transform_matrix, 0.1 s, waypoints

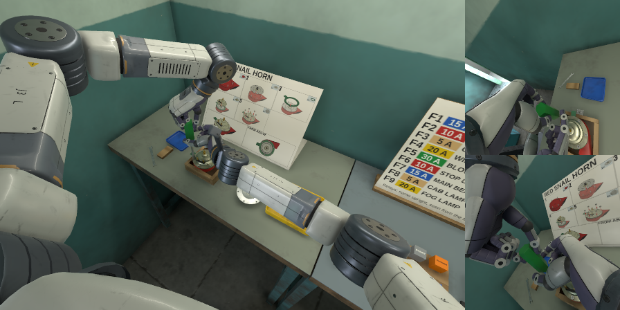R 540 366 165, -3 95 -31, 100 3 0, 22, tips 15 21 125, 15 73 126, 6 44 74, -10 40 66, -22 39 59. L 538 370 207, 0 0 -100, 52 -85 0, 12, tips 15 -26 124, 15 -62 126, 7 -45 62, -10 -42 56, -22 -42 50. Base. Head 24 48. Camera 122 33 645, 61 27 -74, 41 -91 0
right matrix: -0.006 1.000 -0.030 0.540 0.309 0.030 0.951 0.366 0.951 -0.003 -0.309 0.165; gripper: 0.022; thumb: 0.015 0.021 0.125; index: 0.015 0.073 0.126; middle: 0.006 0.044 0.074; ring: -0.010 0.040 0.066; little: -0.022 0.039 0.059
left matrix: 0.852 0.524 0.002 0.538 0.524 -0.852 0.002 0.370 0.003 0.000 -1.000 0.207; gripper: 0.012; thumb: 0.015 -0.026 0.124; index: 0.015 -0.062 0.126; middle: 0.007 -0.045 0.062; ring: -0.010 -0.042 0.056; little: -0.022 -0.042 0.050
base: 0.000 0.000 0.000
head: 0.420 0.838

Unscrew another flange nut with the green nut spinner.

right matrix: -0.011 0.999 -0.045 0.540 0.309 0.047 0.950 0.365 0.951 -0.003 -0.309 0.165; gripper: 0.016; thumb: 0.015 0.026 0.125; index: 0.015 0.068 0.126; middle: 0.007 0.044 0.075; ring: -0.010 0.041 0.064; little: -0.021 0.039 0.059
left matrix: 0.856 0.516 0.000 0.538 0.516 -0.856 -0.002 0.371 0.000 0.002 -1.000 0.207; gripper: 0.000; thumb: 0.015 -0.027 0.124; index: 0.015 -0.061 0.125; middle: 0.007 -0.044 0.063; ring: -0.011 -0.042 0.056; little: -0.021 -0.042 0.050
head: 0.418 0.837
